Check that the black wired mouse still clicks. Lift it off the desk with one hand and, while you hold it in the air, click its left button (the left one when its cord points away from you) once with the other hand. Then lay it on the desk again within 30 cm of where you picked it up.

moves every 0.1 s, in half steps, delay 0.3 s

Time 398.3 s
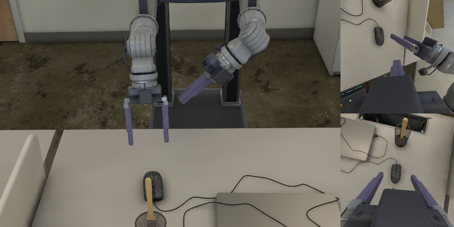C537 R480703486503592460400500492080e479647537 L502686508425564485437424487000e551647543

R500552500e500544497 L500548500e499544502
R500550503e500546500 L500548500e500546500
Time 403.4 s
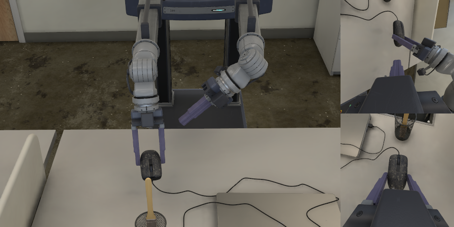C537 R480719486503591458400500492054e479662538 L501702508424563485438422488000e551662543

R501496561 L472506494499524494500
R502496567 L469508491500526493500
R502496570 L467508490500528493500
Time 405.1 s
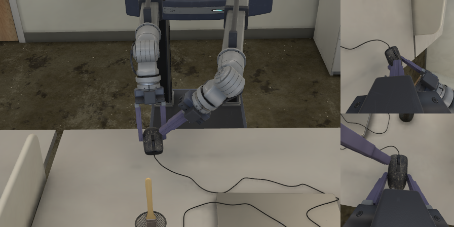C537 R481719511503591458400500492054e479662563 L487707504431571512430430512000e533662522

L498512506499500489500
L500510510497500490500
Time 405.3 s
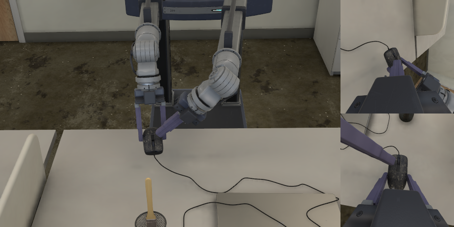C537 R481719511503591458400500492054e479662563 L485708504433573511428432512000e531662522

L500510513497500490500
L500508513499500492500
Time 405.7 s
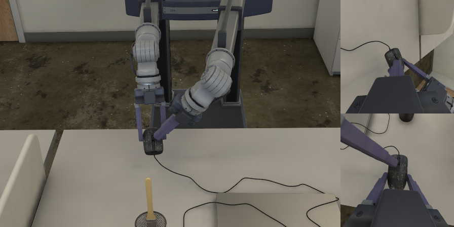C537 R481719511503591458400500492054e479662563 L484711505439578510423438513000e527662524

L500502507
R501494498
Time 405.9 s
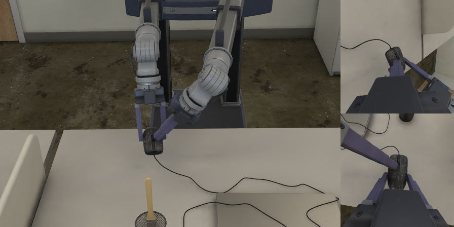C537 R481719511503591458400500492054e479662563 L484712506440580510421440513000e527662524

hold
hold
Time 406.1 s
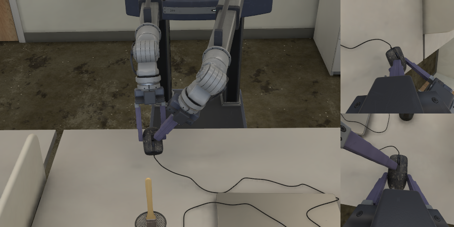C537 R481719512503591459400499492054e480662563 L484713506442581509420441513000e526662525

L499490502502502504500
L499482494503502510500
L499476492503502515500
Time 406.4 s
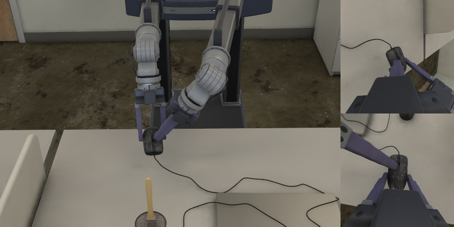C537 R481719512503591459400499492054e480662563 L484713506442581509420442513000e526662525

L505472491502500517500
L522472494502500517500
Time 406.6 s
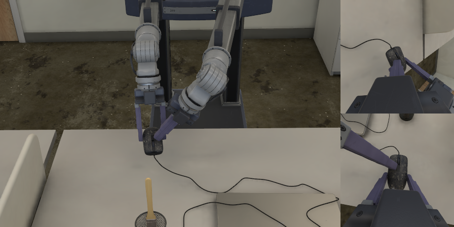C537 R481719512503591458400500492054e479662563 L484712506441580510421440513000e526662525

L538474499503500515500
L546474503503500515500
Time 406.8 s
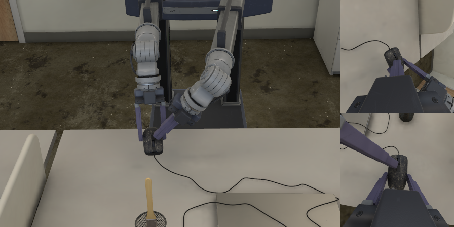C537 R481719511503591458400500492054e479662563 L484710505436576511425435513000e528662523

L545474504502500514500
L528482504
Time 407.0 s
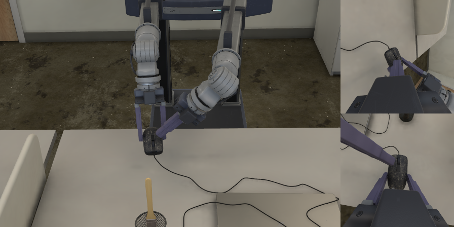C537 R481719511503591458400500492054e479662563 L488707504431571512430430512000e535662521

hold
L499496502500500500500
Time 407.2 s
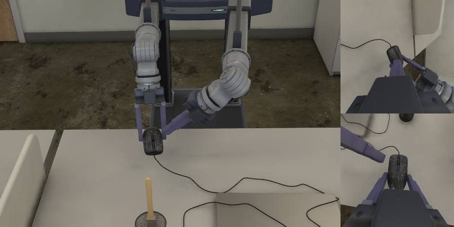C537 R481719511503591458400500492054e479662563 L492705504428569513432427511000e539662521

hold
L500498503
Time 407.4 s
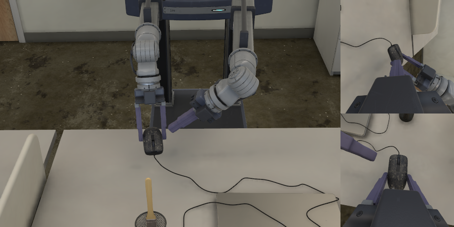C537 R481719511503591458400500492054e479662563 L494704504427567513434425511000e543662521

R502506501e500510500 L500506503e500510500
R500522500e500526500 L502522501e501526498
R499540502e500540497 L500540500e498540499
R499552502e501546496 L500552500e496546499
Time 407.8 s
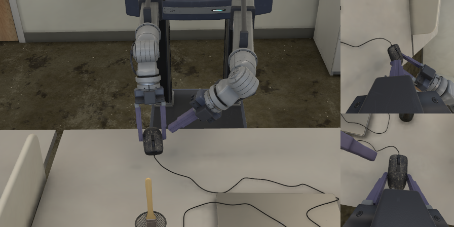C537 R481719511503591458400500492054e479662563 L494704504427567513434426511000e543662521

R500556503e500546493 L499556502e493546500
R502554501e502546494 L500554503e496546502
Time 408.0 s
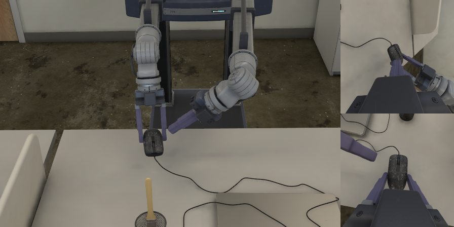C537 R481721511503591458400500492054e479664563 L494706504427567513434425511000e543664521

R500552503e501546498 L500548503e499546502
R500546503e500546503 L500542503e503546500
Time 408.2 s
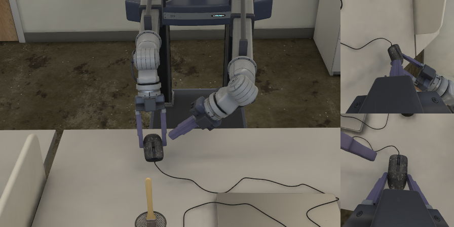C537 R481726511503591459400500492054e479669563 L494711504427567513434426511000e543669521

R500532503e498540509 L502530501e507540498
Re499522504 Le504522498
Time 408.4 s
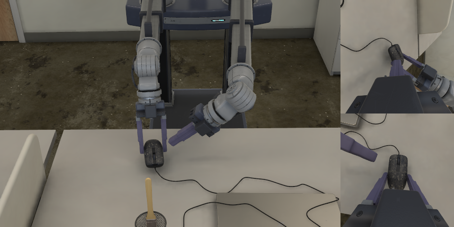C537 R481733511503591459400500492054e480677562 L494718504428568513433427512000e542677521

R499500502
hold
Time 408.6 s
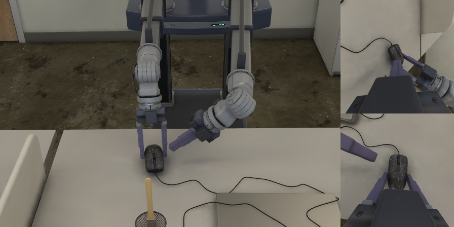C537 R481736511503591459400500492054e479679563 L494722504427568513433426511000e543679521

hold
hold
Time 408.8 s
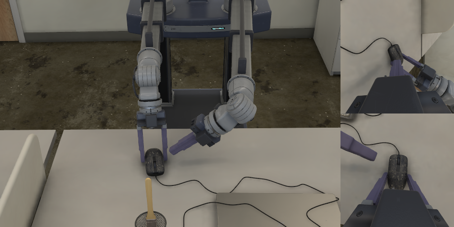C537 R481739511503591458400500492054e479682564 L494724504427567513434426511000e543682521

R502498501500500500526
hold
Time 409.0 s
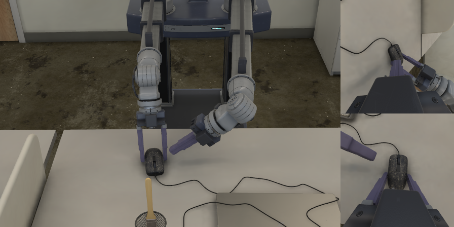C537 R481739511503591458400500492054e479682563 L494724504427567513434426511000e543682521

hold
hold
hold
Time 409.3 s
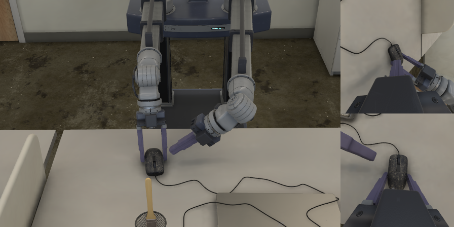C537 R481739511503591458400500492054e479682563 L494724504427567513434426511000e543682521

hold
hold
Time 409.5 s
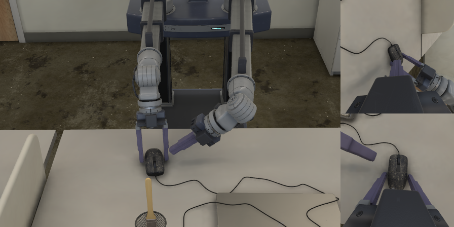C537 R481739511503591458400500492070e479682563 L494724504427567513434426511000e543682521

hold
R499496502
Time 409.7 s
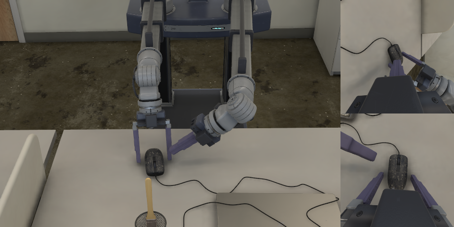C537 R481739511503591458400500492080e479682563 L494724504427567513434426511000e543682521

R499488502e500492503 L499488502e500492500
R500474503e500478503 L499474502e500478500
R502458501e500464503 L500458503e500464500
R502446501e501456506 L500446503e503456500
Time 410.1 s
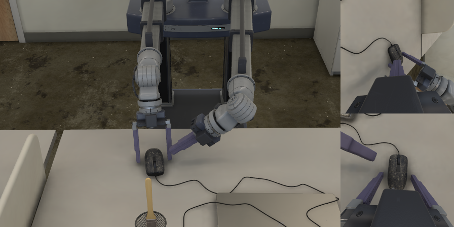C537 R481739511503591458400500492080e479682563 L494724504427567513434426511000e543682521

R502436501e500454510 L502436501e507454498
R500438503500500500500e500454510 L502438501e506454499
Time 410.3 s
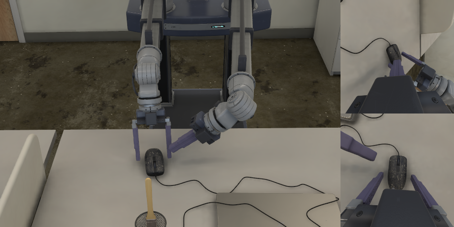C537 R481735511503591458400500492080e479677563 L494719504427567513434425511000e543677521

R500440503e499454504 L500442503e503454500
R499442502e499454502 L499446502e500454500
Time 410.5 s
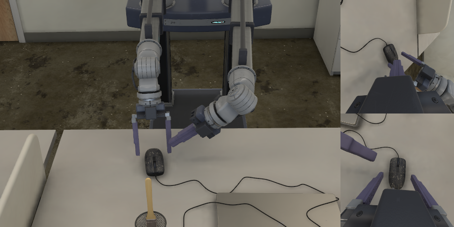C537 R481729511503590457400500492080e479672564 L494714504426566513435425511000e544672521

R499440502e499454502 L499444502e501454498
R499442502e499456502 L500444503e501456498
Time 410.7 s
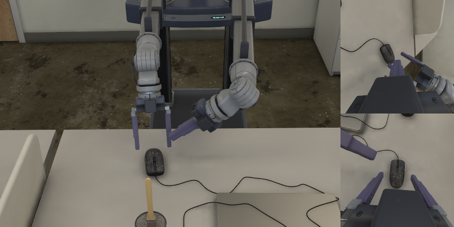C537 R481724511503590456400500492080e479667564 L494708504425565513436424511000e544667521

R502444501e500456500 L500446503e500456500
R502448501e501454496 L502452501e498454499
